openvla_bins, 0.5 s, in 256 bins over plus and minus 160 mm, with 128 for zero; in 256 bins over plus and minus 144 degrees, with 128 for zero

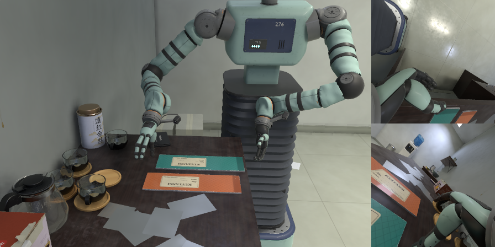R -125 104 1044, -10 100 1, -24 -1 -97, 81, tips 13 -16 100, 18 93 102, 3 95 102. L 255 99 1153, -40 42 -81, -3 -89 -45, 38, tips 13 -14 105, 18 -64 106, 4 -64 105. Camera 551, 0 -92 -39

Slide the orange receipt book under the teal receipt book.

128 128 128 128 128 128 255 128 127 128 128 130 127 128 129 128 128 128 128 128 128 128 73 129 119 126 128 136 127 128 132 127
